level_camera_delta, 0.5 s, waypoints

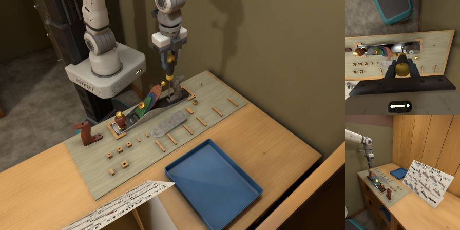R -7 486 668, -1 100 2, 79 0 62, 31. Camera 1510, 1 75 66, 100 -1 0

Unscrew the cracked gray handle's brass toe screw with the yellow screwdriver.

R498501503498494498491
